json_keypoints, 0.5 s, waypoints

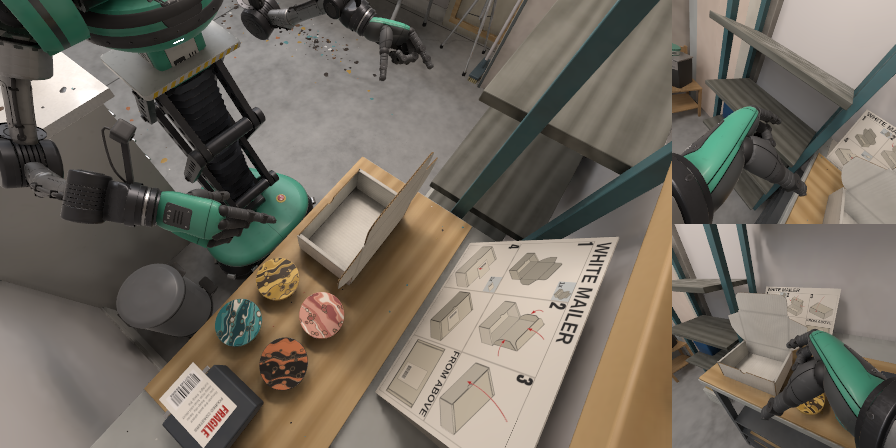R 470 -184 227, 8 69 -72, 96 13 24, 72, tips 15 -12 123, 16 105 124, 6 43 75, -10 40 66, -21 39 60. L 467 308 229, 78 -43 -45, -51 -86 -6, 72, tips 15 12 123, 15 -105 124, 6 -44 74, -10 -40 66, -21 -39 60. Base. Camera 752 -286 715, -26 34 -90, 75 66 4
{"right": {"points": [460.3, -266.7, 313.1, 425.7, -189.8, 216.1, 514.0, -177.6, 237.7], "thumb": [15.1, -12.3, 123.0], "index": [15.6, 105.5, 123.8], "middle": [6.3, 43.4, 74.6], "ring": [-9.9, 40.0, 66.2], "little": [-21.2, 39.1, 60.1]}, "left": {"points": [373.4, 359.7, 283.6, 443.4, 268.2, 226.7, 490.4, 347.0, 232.0], "thumb": [15.1, 12.3, 123.0], "index": [15.1, -105.4, 123.7], "middle": [6.1, -43.9, 74.1], "ring": [-9.8, -40.2, 66.3], "little": [-21.3, -39.0, 59.7]}, "base": [0.0, 0.0, 0.000]}

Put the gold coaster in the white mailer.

{"right": {"points": [487.1, -223.3, 303.9, 462.0, -213.4, 178.3, 539.8, -169.7, 199.7], "thumb": [14.9, -12.0, 123.1], "index": [15.5, 105.6, 124.0], "middle": [6.3, 43.4, 74.5], "ring": [-10.2, 39.8, 67.0], "little": [-21.0, 39.2, 60.0]}, "left": {"points": [417.0, 300.8, 292.3, 480.4, 216.6, 218.9, 538.7, 267.6, 267.9], "thumb": [15.0, 12.0, 123.1], "index": [15.5, -105.7, 124.2], "middle": [6.1, -43.9, 74.0], "ring": [-9.9, -40.0, 66.8], "little": [-21.3, -39.4, 59.6]}, "base": [0.1, -0.1, 0.000]}
